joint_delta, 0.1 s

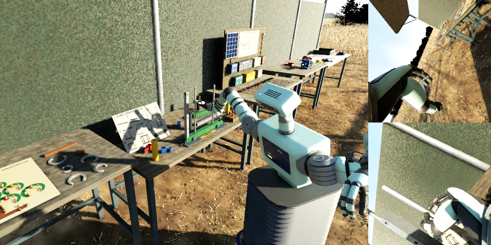R joints 43 120 -124 76 -23 -115 4, 251 -780 319, 89 26 37, 29 -96 -2, 2, tips 15 28 91, 16 46 92, 6 38 52. L joints 96 147 -48 120 120 -73 34, 375 499 464, 30 36 -88, -93 -8 -35, 49, tips 9 -9 104, 17 -70 105, 3 -70 106. Torso joints 124. Base. Camera 886 741 883, -31 -86 -41, -94 35 -2

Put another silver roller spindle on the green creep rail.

R503487488493515488506498t501511495i502489492m500500500 L500500499500500500500500t500500500i500499501m500499500 B500500500
